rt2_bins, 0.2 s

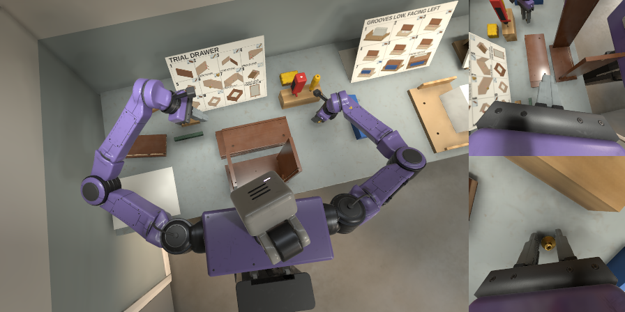R 523 -372 846, 13 12 -98, 71 -70 0, 35. L 445 141 1189, -12 -62 -78, -98 22 -2, 0. Base. Camera 94 71 2008, 24 -2 -97, -13 -99 -1

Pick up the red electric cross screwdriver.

0 128 128 132 128 128 128 160 128 128 128 128 128 128 254 128 128 128
